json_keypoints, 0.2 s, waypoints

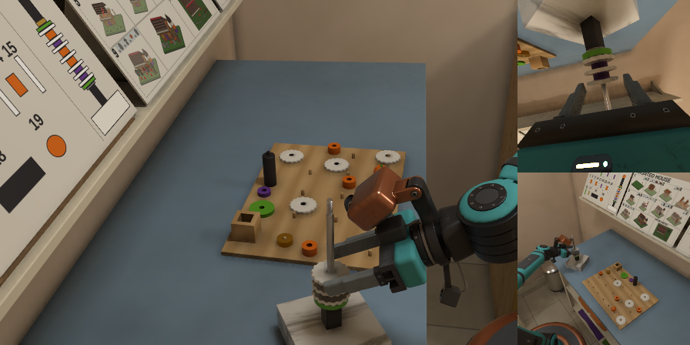R 511 297 969, 91 5 -40, -6 100 0, 68. Camera 423 1002 1564, 22 -83 -52, -97 -22 -7
{"arm": {"points": [401.2, 290.7, 1017.3, 513.3, 253.1, 968.6, 508.4, 340.8, 968.9]}}

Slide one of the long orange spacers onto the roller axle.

{"arm": {"points": [387.4, 290.0, 1024.1, 499.4, 252.4, 975.4, 494.6, 340.1, 975.6]}}
